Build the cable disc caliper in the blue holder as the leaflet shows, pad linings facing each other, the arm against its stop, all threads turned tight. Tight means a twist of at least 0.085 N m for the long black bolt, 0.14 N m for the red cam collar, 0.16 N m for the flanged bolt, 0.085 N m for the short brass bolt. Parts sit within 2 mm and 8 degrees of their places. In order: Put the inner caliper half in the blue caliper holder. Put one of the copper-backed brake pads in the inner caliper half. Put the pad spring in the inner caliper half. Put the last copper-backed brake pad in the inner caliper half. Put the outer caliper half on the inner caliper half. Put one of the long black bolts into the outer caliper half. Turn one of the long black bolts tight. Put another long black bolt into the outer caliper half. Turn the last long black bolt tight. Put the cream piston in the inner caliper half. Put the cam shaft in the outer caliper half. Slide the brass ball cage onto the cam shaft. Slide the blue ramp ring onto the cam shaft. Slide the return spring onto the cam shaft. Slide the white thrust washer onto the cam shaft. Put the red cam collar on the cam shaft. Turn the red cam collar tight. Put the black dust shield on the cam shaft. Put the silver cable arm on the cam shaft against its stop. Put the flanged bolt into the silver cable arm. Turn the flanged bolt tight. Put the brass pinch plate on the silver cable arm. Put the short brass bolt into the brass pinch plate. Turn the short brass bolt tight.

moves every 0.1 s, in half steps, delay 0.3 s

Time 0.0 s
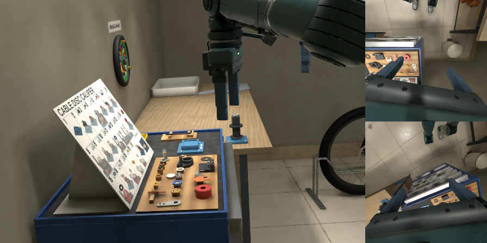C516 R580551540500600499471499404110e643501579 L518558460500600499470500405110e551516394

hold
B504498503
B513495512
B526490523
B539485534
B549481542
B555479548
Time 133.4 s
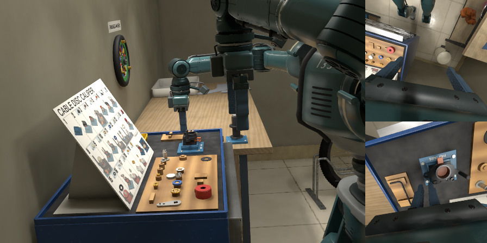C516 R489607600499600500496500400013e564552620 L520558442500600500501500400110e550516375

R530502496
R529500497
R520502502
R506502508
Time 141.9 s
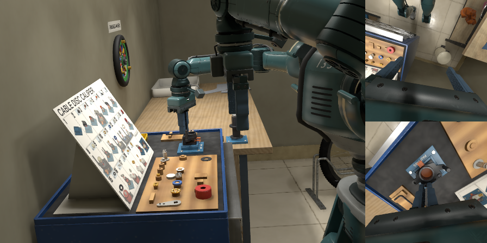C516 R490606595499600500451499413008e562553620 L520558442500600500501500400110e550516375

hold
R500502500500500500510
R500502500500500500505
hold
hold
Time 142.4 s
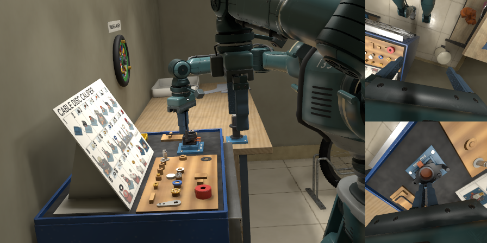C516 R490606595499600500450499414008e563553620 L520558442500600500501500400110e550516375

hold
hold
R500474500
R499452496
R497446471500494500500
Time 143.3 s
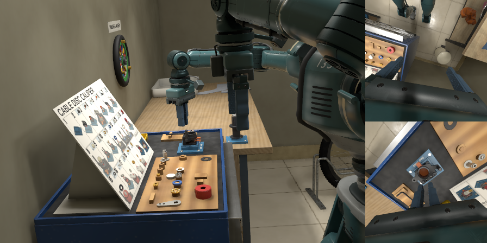C516 R490598591499600500452499412013e561552619 L521558442500600500501500400110e550516375

R482516366500474500500e421504452
R482514366500474500500
R484514368500474500500
R483514373498476501500
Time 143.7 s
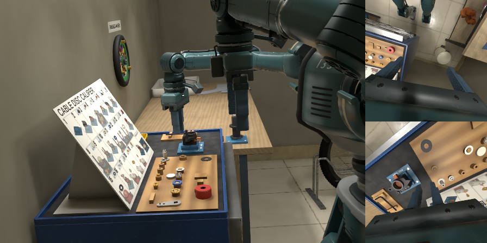C516 R487598566500600500468500405027e549551613 L520559442501600500501500400110e550516375

R484512381498476501500
R488512401499480498500
R491516424499486498500e460502445
R494526458498492501500
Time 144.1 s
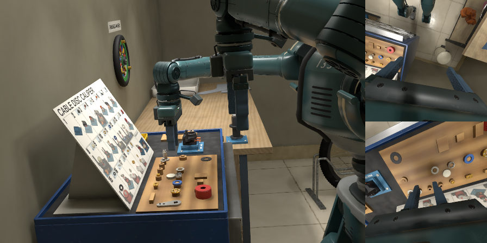C516 R483601538500600500486500401033e532553600 L520558442500600500501500400110e550516375

R497534484
R502540499
R500536500500500500500
R500522500
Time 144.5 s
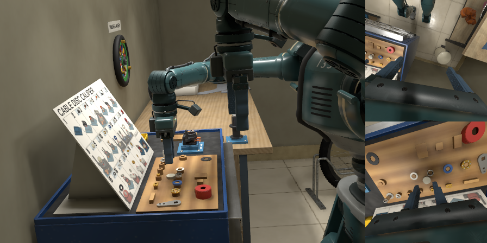C516 R482606524500600500496500400033e523554589 L520558442500600500501500400110e550516375

hold
R500500503
hold
R500500500
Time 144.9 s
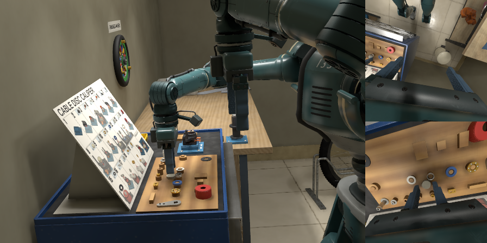C516 R482612524500600500496500400033e523558588 L520558442500600500501500400110e550516375

hold
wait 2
R498508501
R497514500
R498516501
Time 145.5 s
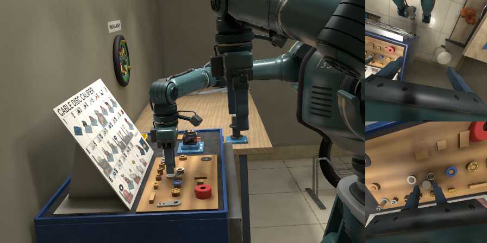C516 R482612524500600500496500400033e523558588 L520558442500600500501500400110e550516375

R500514500
R500512500
R500510500
R500506500
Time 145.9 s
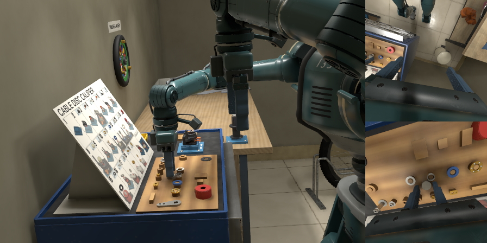C516 R482614524500600500496500400033e523559588 L520558442500600500501500400110e550516375

hold
R500500500
R500500500500500500467
hold
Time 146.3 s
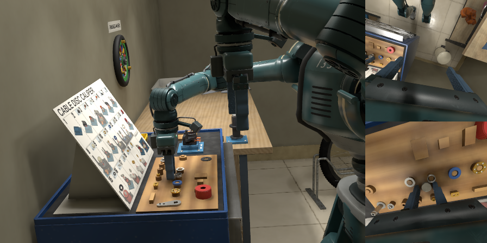C516 R482616524500600500496500400033e523560588 L520558442500600500501500400110e550516375

hold
hold
hold
hold
R500476500
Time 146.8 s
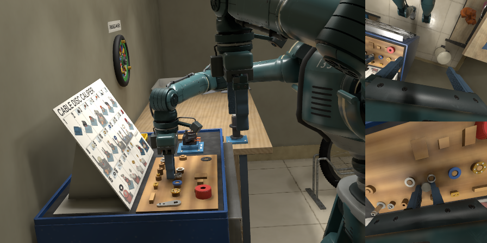C516 R482616524500600500496500400024e523560588 L520558442500600500501500400110e550516375

R500450500
R502428506
R505424519e508464516
R513442559e531468547
R523470600e557482575
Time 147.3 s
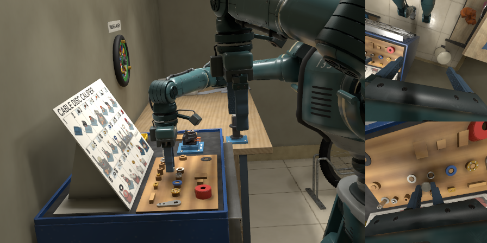C516 R482609524500600500496500400024e523558588 L520558442500600500501500400110e550516375

R531488625
R532488629
R531488628
R531488628
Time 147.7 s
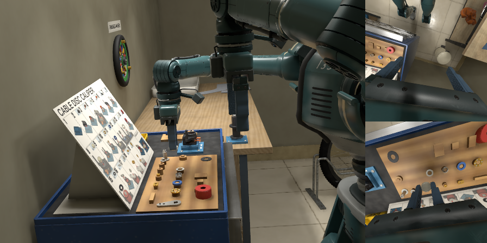C516 R485599540500600500496500400024e529552597 L520559442501600500501500400110e550517375

R531488628e589492551
R530488623e584490542
R524492604
R520500580
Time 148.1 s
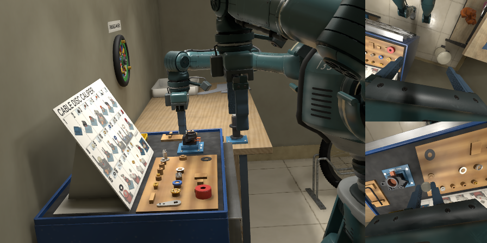C516 R492596567500600499496499400024e548552613 L520558442500600500501500400110e550517375

R513516547
R504530520
R499536506
R500536500
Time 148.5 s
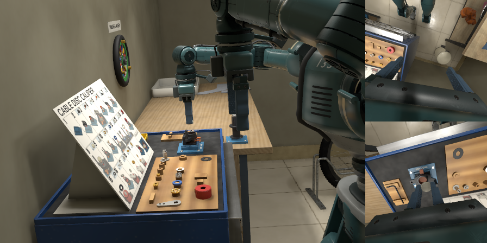C516 R496595588500600499496499400024e564551620 L520559442500600500501500400110e550516375

R502522499
hold
hold
hold
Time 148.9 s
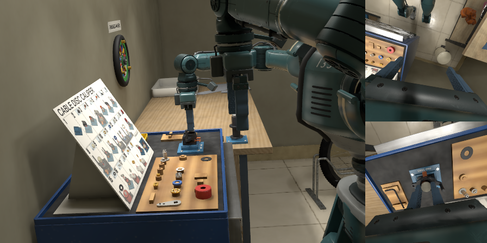C516 R497603589500600500496500400024e566552621 L520558442500600500501500400110e550516375

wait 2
R500502500
R500506500
R500510500
R500510500
R500506500
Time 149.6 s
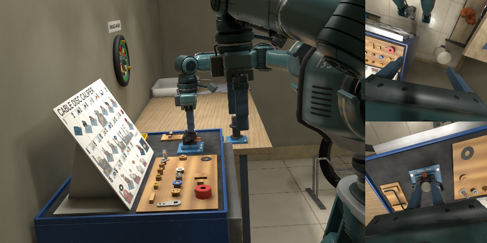C516 R497603589500600500496500400024e566552621 L520558442500600500501500400110e550516375

R500504500
hold
hold
hold
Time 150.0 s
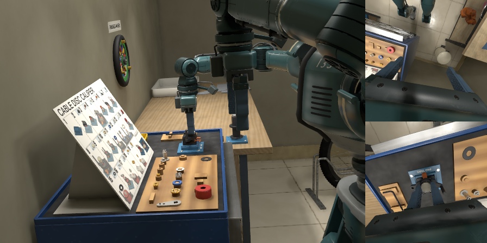C516 R497605589500600499496499400024e566552621 L520558442500600500501500400110e550516375

hold
R500500500500500500510
R500500500500500500508
hold
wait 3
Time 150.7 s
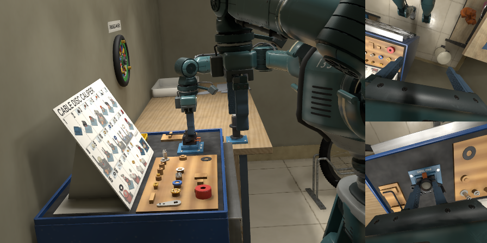C516 R497605589500600499496499400032e566552621 L520558442500600500501500400110e550516375

R500478500
R496458495
R481454474
R463466450
R444484427
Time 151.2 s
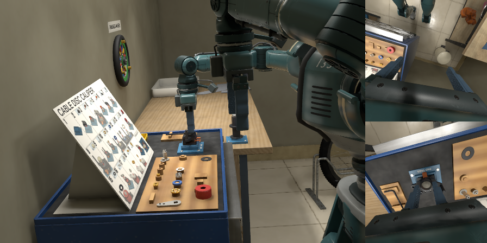C516 R497602589500600500496500400032e566552621 L520558442500600500501500400110e550516375

R431500411500500500487e407496457
R431508411
R439508421
R456514441
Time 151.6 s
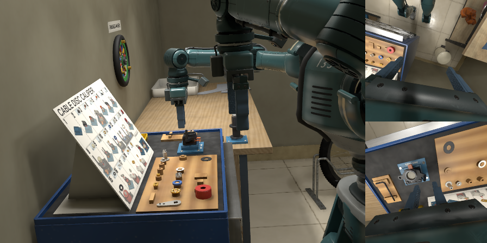C516 R488596577500600500496500400032e555552617 L520558442500600500501500400110e550516375

R474522462
R487530482
R496536495
R500538503
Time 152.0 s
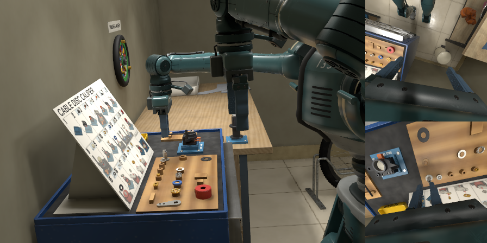C516 R476599561500600500496500400019e539552606 L520558442500600500501500400110e550516375

R500532503
R500518500
R500506500
hold
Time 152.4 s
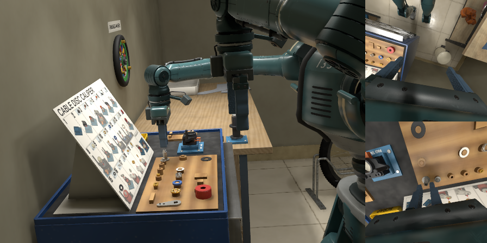C516 R475606560500600499496499400019e537555605 L520558442500600500501500400110e550516375

R500500500
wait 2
R500508500
R500516500
R501518502
R500514500
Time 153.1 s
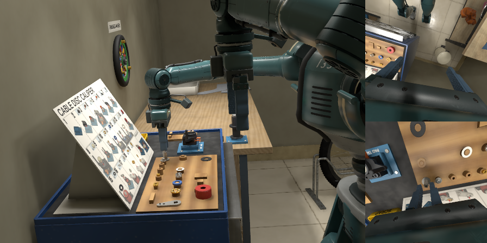C516 R475608560500600499496499400019e537556605 L520558442500600500501500400110e550516375

R500512500
R500512500
hold
hold
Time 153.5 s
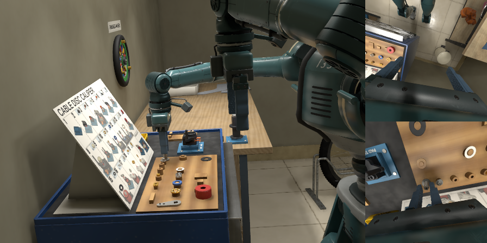C516 R475611560500600499496499400019e537557605 L520558442500600500501500400110e550516375

R500500500500500500481
hold
hold
hold
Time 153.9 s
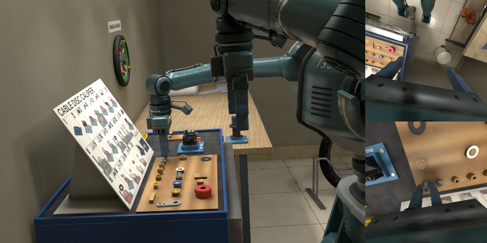C516 R475612560500600499496499400019e537557605 L520558442500600500501500400110e550516375

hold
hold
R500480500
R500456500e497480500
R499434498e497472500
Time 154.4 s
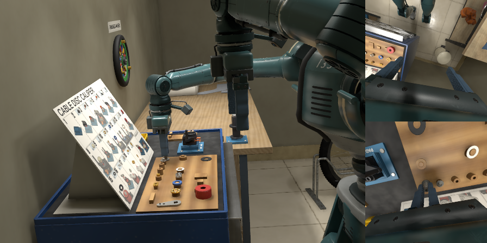C516 R475612560500600499496499400012e537557605 L520558442500600500501500400110e550516375

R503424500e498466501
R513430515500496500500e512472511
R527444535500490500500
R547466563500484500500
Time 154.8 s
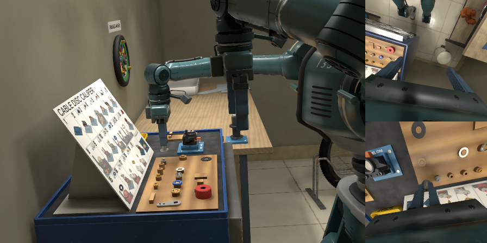C516 R475602560500600499496499400013e537554605 L520558442500600500501500400110e550516375

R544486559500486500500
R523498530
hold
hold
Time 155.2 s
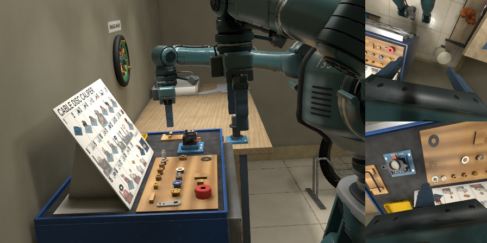C516 R483592570499600500504500400000e544550610 L520558442500600500501500400110e550516375

R490512488500504500519
R480524475500506500500
R468538462500508500500
R462546454500512500500
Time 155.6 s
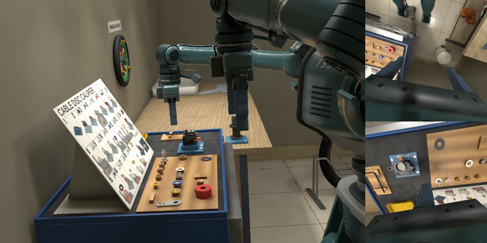C516 R484592571499600500505500400000e547550613 L520558442500600500501500400110e550516375

R467546457499510498500
R476538471500508500500
R487534485
R494530492
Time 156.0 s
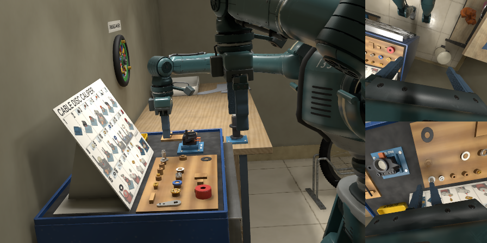C516 R477600563500600499498499400019e540552608 L520558442500600500501500400110e550516375

R499520498500500500500
hold
hold
hold
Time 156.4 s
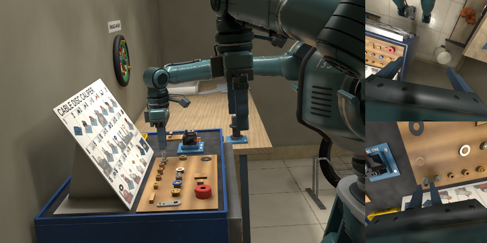C516 R474607560500600500496500400019e536555604 L520558442500600500501500400110e550516375

hold
R500508500
R500514500
R501518502
R500516500
R500514500
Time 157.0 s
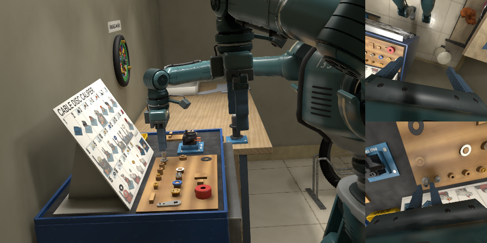C516 R474608560500600499496499400019e536556604 L520558442500600500501500400110e550516375

R500512500
hold
hold
R500500500500500500481
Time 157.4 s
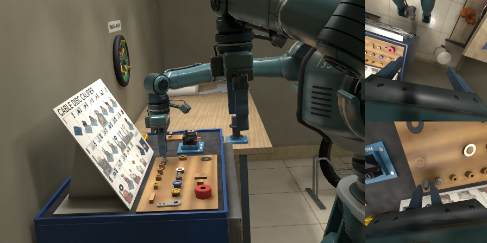C516 R474612560500600499496499400019e536557604 L520558442500600500501500400110e550516375

hold
hold
hold
hold
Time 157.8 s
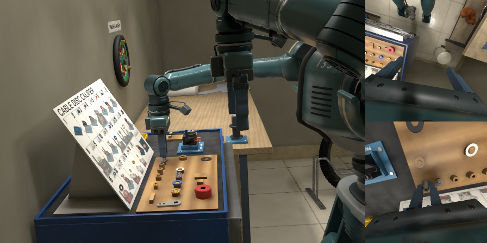C516 R474612560500600499496499400013e537558604 L520558442500600500501500400110e550516375

hold
R500478500
R499454498
R499434498e498468501
R503426500
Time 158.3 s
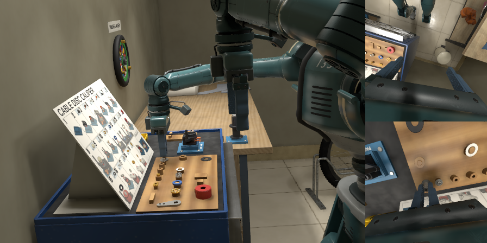C516 R474612560500600499496499400012e537558604 L520558442500600500501500400110e550516375

R514430517500496500500
R528444537500490500500
R548466564500482500500
R563482585500476500500
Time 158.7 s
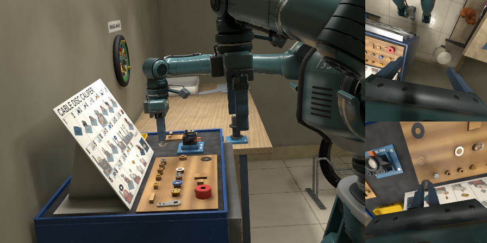C516 R475598560500600500496499400012e536552604 L520558442501600500501500400110e550516375

R570494593500476500500
R567496587500478500500
R553500567502482499500
R537506547502486499500
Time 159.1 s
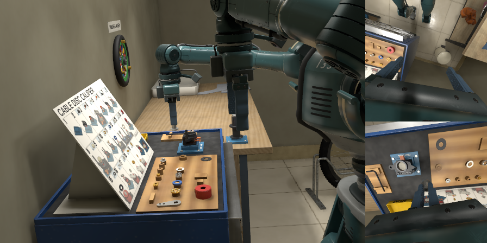C516 R486592575499600500510500401012e548550613 L520558442500600500501500400110e550516375

R520520527
R507530512500496500500
R503536503
R500532500
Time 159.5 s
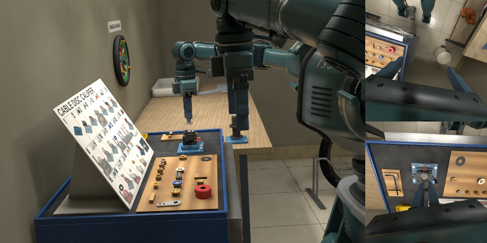C516 R496592588499600500522500403012e563550620 L520558442500600500501500400110e550516375

R500520500
hold
hold
hold
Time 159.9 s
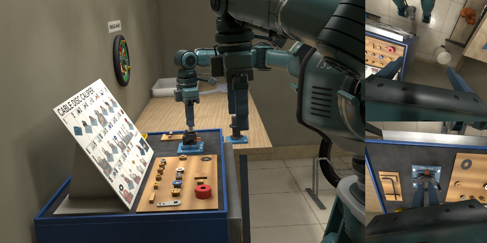C516 R496599589499600500523500403012e565552621 L520558442500600500501500400110e550516375

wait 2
R502500499
R502504499
R500508500
R500510500
R500510500
R500510500
R500510500
